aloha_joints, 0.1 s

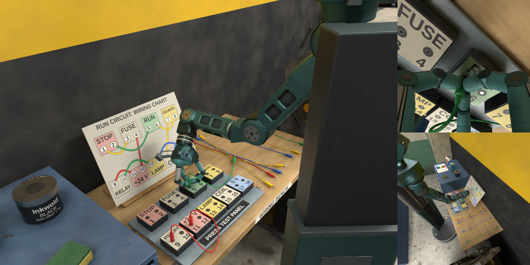R joints -56 27 63 46 -100 94, 233 386 49, -17 -9 -98, 85 -52 -10, 7, tips 0 -13 135, 7 4 134, -12 7 135. Torso joints 775. Base. Camera -655 310 757, 87 3 -48, 1 -100 -4
[-0.971, 0.473, 1.104, 0.804, -1.743, 1.646, 0.05, 0.000, -0.013, 0.135, 0.007, 0.004, 0.134, -0.012, 0.007, 0.135, 0.775, 0.000, 0.000, 0.000]

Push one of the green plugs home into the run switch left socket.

[-0.971, 0.473, 1.102, 0.804, -1.741, 1.645, 0.07, 0.000, -0.014, 0.135, 0.008, 0.004, 0.134, -0.014, 0.008, 0.135, 0.775, 0.000, 0.000, 0.000]
